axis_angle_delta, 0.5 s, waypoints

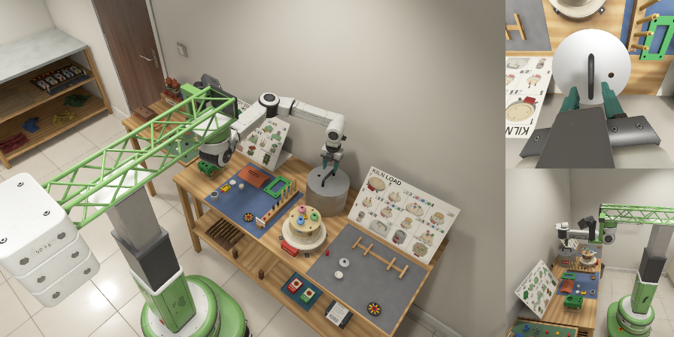R 781 -294 1063, -1 -3 -100, -18 98 -2, 44. Base. Camera -358 -868 2305, 51 49 -71, 66 -75 -4

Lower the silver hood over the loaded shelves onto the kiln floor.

position: 0.4 0.2 -2.1; rotation: 0.10 -0.03 -0.99 10.8
base: 0.0 0.0 0.0
